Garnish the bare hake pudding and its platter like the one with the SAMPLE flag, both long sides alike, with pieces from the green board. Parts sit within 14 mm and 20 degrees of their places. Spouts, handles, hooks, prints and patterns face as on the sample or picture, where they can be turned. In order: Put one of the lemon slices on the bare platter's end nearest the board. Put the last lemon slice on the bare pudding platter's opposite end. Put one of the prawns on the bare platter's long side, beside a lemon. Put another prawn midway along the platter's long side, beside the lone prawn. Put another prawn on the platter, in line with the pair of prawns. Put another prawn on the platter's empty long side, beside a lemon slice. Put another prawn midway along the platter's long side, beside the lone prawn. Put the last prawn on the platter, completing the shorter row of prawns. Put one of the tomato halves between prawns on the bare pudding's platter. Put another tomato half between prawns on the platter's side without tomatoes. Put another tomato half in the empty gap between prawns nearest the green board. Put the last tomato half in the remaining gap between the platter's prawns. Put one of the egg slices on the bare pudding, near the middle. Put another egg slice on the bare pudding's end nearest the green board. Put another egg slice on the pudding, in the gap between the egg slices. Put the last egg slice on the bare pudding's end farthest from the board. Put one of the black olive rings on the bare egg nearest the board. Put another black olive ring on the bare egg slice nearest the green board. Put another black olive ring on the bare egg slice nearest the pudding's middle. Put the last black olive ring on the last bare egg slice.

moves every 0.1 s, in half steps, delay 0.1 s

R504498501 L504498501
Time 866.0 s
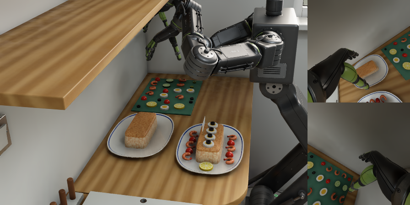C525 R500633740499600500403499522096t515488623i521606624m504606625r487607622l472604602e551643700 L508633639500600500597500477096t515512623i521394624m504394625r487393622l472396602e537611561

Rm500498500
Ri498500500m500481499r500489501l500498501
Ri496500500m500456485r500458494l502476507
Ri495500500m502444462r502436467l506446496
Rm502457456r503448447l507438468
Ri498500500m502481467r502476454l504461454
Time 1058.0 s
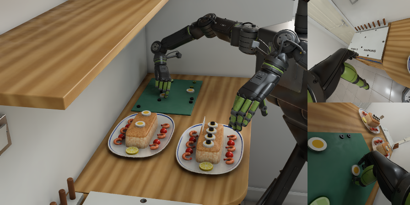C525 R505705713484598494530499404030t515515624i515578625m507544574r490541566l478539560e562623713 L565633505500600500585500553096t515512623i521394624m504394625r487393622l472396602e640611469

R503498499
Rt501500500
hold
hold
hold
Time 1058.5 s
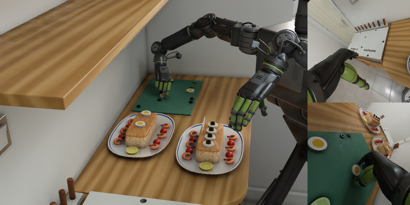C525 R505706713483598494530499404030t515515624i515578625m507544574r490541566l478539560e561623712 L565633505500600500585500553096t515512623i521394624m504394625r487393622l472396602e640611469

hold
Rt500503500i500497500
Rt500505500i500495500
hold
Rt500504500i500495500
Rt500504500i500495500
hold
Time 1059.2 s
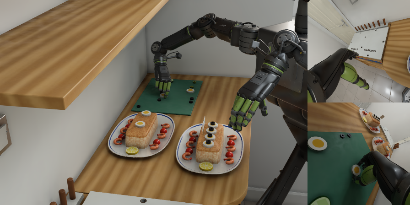C525 R505706713484598494530499404023t515519624i515572625m507544574r490541566l478539560e561623712 L565633505500600500585500553096t515512623i521394624m504394625r487393622l472396602e640611469

Rt500504500i500495500
Rt501501500i501499500
Rt501502500i501498500m500500499r500500499l501500499
R502498501t501503499i501496499m500500498r500500498l501500498
hold
R501490498m500500498r500500498
R501480498
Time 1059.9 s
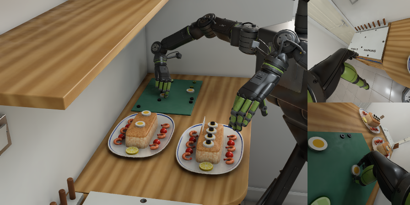C525 R505706713484598494530499405021t515520624i515571625m507544572r490540564l479539558e561623712 L565633505500600500585500553096t515512623i521394624m504394625r487393622l472396602e640611469

R501464492500498500500
R497448480500496500500
R491440456500494500500
R488438431500492500500
R481444416500490500500
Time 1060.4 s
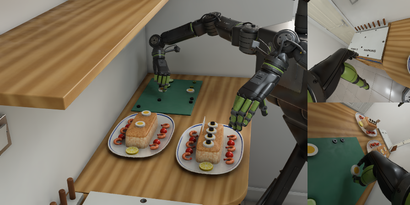C525 R504694706484598494533499406022t515520624i515570625m507544571r490540563l479539558e566621714 L565633505500600500585500553096t515512623i521394624m504394625r487393622l472396602e640611469

R479450410500490500500
R479458406500490500500
R479468406500490500500
R477478403498488499500
R479484400498488499500
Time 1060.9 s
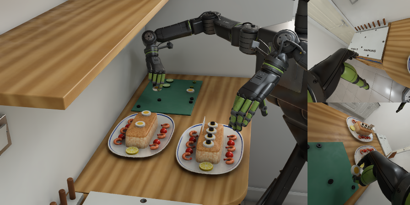C525 R497683682484599493542500409022t515520624i515570625m507544571r490540563l479539558e564620713 L565633505500600500585500553096t515512623i521394624m504394625r487393622l472396602e640611469

R479488400499490502500
R481494400499490502500
R479496400498490499500
R479498400498490499500
R478500401499490502500
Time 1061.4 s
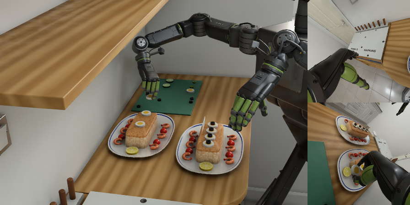C525 R491681655486599491551499414022t515520624i515570625m507544571r490540563l479539558e550620706 L564633505500600500585500553096t515512623i521394624m504394625r487393622l472396602e640611469

R480504402499490502500
R482506409500490500500
R484508419500490500500
R489508440e462498460
R493506458499496502500e475496471
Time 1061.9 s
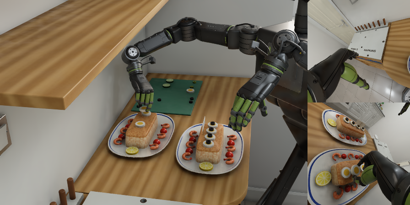C525 R485683630487599490559499419022t515520624i515570625m507544571r490540563l479539558e535621694 L564633505500600500585500553096t515512623i521394624m504394625r487393622l472396602e640611469

R498500478
hold
R503496499
hold
hold
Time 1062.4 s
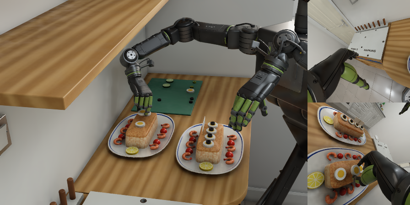C525 R484684626486598489560500420022t515520624i515570625m507544571r490540563l479539558e532620690 L565633505500600500585500553096t515512623i521394624m504394625r487393622l472396602e640611469

R501502498
R501506498
R501508498
R501508498
R501508498
R503508499
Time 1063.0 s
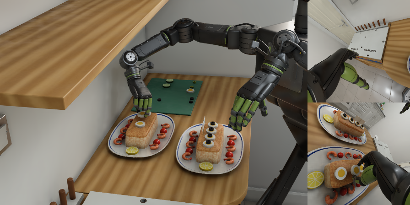C525 R483686626486598489560500420022t515520624i515570625m507544571r490540563l479539558e531621689 L564633505500600500585500553096t515512623i521394624m504394625r487393622l472396602e640611469

R503508499
R503508499
R503508499
R504510500
R504510501
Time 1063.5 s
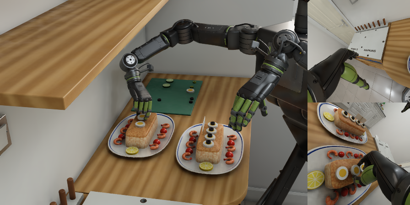C525 R483689626486598489560500420022t515520624i515570625m507544571r490540563l479539558e531622688 L564633505500600500585500553096t515512623i521394624m504394625r487393622l472396602e640611469

R502508501
R503508499
R503498499
hold
hold
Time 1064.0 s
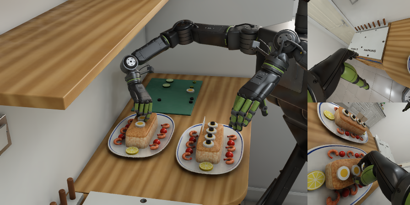C525 R483691626486598489560500420022t515520624i515570625m507544571r490540563l479539558e531622688 L565633505500600500585500553096t515512623i521394624m504394625r487393622l472396602e640611469

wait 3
Rt500502500i500499500
Rt500501500
Rt500499500i500501500
Rt500496500i500504500
Rt500495500i500505500
hold
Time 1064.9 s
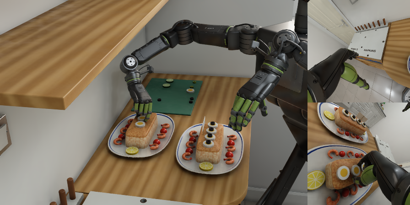C525 R483691626486598489560500420024t515518624i515571625m507544571r490540563l479539558e531622688 L564633505500600500585500553096t515512623i521394624m504394625r487393622l472396602e640611469

hold
Ri500502500
R504494501
R505478504
R509464514t500501500i500502500m500500501r500500501
R523468539501502498500m500500502r500500502l500500501
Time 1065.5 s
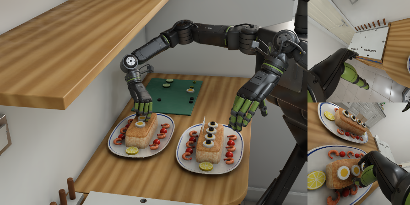C525 R483689626486598489560500420030t515515624i515576625m507544571r490540563l479539558e531622689 L564633505500600500585500553096t515512623i521394624m504394625r487393622l472396602e640611469

R537478564501504496500l500500502
R547488583501504496500m500500502
R551494590503504497500r500500501
R553498596504504495500
R554496594502504494500i500501500
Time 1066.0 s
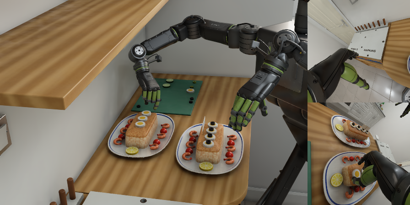C525 R493685644488599491557500418030t515515624i515577625m507544574r490540566l479539559e544620702 L565633505500600500585500553096t515512623i521394624m504394625r487393622l472396602e640611469

R554496594501504496500
R554496594503504497500e568496541
R554496594504504495500e566500534
R553498596504504495500e564498529
R553498596504504495500e561496526
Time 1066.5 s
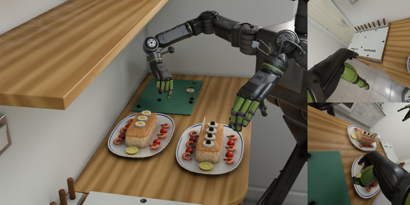C525 R508685670491599494554499416030t515515624i515578625m507544574r490540566l479539559e563619713 L565633505500600500585500553096t515512623i521394624m504394625r487393622l472396602e640611469

R553496596502504494500e559496519
R552496593502504494500e556494515
R554498594504504495500e549496512
R554502594504504495500
R552508593503504497500
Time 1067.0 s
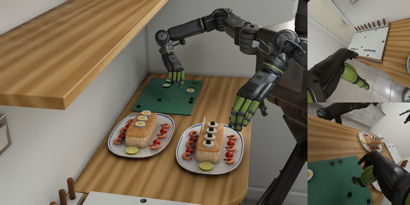C525 R522685696495600496551499414030t515515624i515578625m507544574r490540566l479539559e579618718 L565633505500600500585500553096t515512623i521394624m504394625r487393622l472396602e640611469

R549522590503504497500
R545538582504504495500
R538548568504504495500
R529550552
R520540536503502499500
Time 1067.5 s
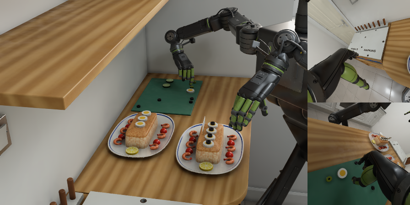C525 R535693719499600499547499412030t515515624i515578625m507544574r490540566l479539559e585618719 L565633505500600500585500553096t515512623i521394624m504394625r487393622l472396602e640611469

R515528523
R506512511501502498500
hold
hold
hold
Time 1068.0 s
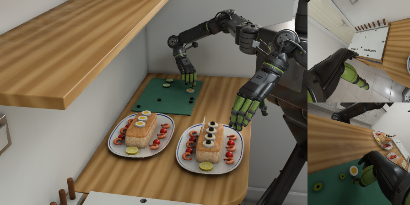C525 R538700725500600499546499411030t515515624i515578625m507544574r490540566l479539559e583620719 L565633505500600500585500553096t515512623i521394624m504394625r487393622l472396602e640611469

R503500499
R503506497
R501508496
R501508496
R501508498
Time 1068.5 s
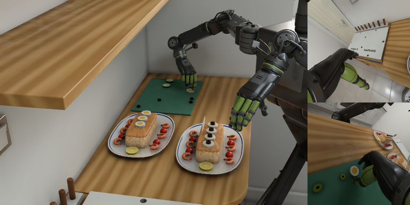C525 R538702725500600499546499411030t515515624i515578625m507544574r490540566l479539559e583621719 L565633505500600500585500553096t515512623i521394624m504394625r487393622l472396602e640611469

R501510498
R501510498
R501508498
R501508498
R501508498
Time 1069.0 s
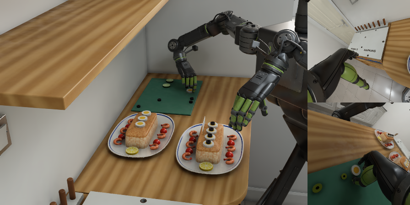C525 R538705724500600499545499411030t515515624i515578625m507544574r490540566l479539559e582622719 L565633505500600500585500553096t515512623i521394624m504394625r487393622l472396602e640611469

R503510499
R503508499
R503498499
Rt500500501i500500501
R500498500
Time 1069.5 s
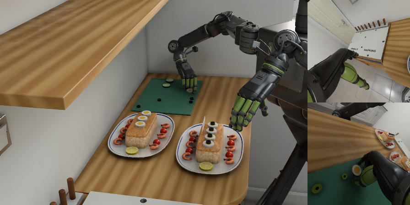C525 R538706724500600499546499411030t515515624i515578625m507544574r490540566l479539559e581622718 L565633505500600500585500553096t515512623i521394624m504394625r487393622l472396602e640611469

hold
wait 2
Rt500505500i500494500
hold
Ri500493500
Rt500505500i500493500
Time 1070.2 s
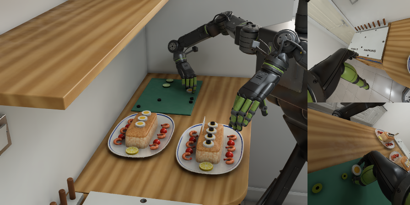C525 R538706724500600499546499411026t515517625i515574626m507544574r490540566l479539559e581622718 L565633505500600500585500553096t515512623i521394624m504394625r487393622l472396602e640611469

Rt500505500i500493500
Rt499506499i500492499
Rt500503499i501495499
Rm500500498r500500498l500500499
Ri501496499l500501498
Rm500500498r500500498
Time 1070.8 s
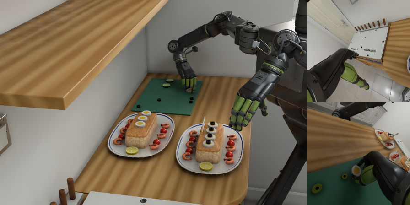C525 R538706724500600499546499411022t515520625i515570626m507544574r490540566l479539559e581622718 L565633505500600500585500553096t515512623i521394624m504394625r487393622l472396602e640611469

R503496499
R501488498
R500474496502500501500
R495456485
R487446467
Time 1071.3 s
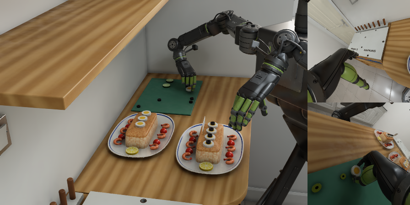C525 R538703724500600500546500411022t515519624i515570626m507544572r490540564l478540558e582621719 L565633505500600500585500553096t515512623i521394624m504394625r487393622l472396602e640611469

R474446439
R462450416
R455454405
R454460403
R454466403
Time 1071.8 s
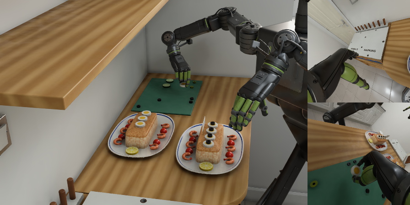C525 R529689705500600500546500411022t515519624i515570626m507544572r490540564l478540558e583617719 L565633505500600500585500553096t515512623i521394624m504394625r487393622l472396602e640611469

R455470401
R454476398
R454482398
R453486400
R453488400
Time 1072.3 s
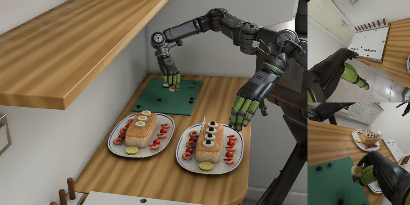C525 R516683678501600500546500411022t515519624i515570626m507544572r490540564l478540558e571617716 L565633505500600500585500553096t515512623i521394624m504394625r487393622l472396602e640611469

R454490398
R454494398
R454496398
R454498398
R454498398
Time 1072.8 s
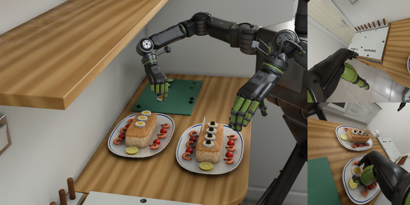C525 R502681651501600500546500411022t515519624i515570626m507544572r490540564l478540558e552619708 L564633505500600500585500553096t515512623i521394624m504394625r487393622l472396602e640611469

R455498399
R455498399e434502438
R455498401
R453500400499502504500
R457504402
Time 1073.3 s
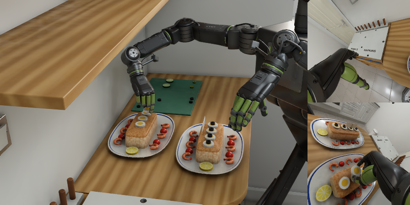C525 R488681624501600500546499411022t515519624i515570626m507544572r490540564l478540558e533621691 L564633505500600500585500553096t515512623i521394624m504394625r487393622l472396602e640611469

R462508410
R468508423
R475508443e474502440
R484506464
R494500483
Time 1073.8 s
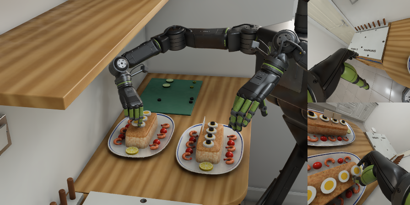C525 R478684603500600499545499411022t515519624i515570626m507544572r490540564l478540558e521623671 L564633504500600500585500553096t515512623i521394624m504394625r487393622l472396602e640610469

R501500496
hold
hold
hold
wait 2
R503498503
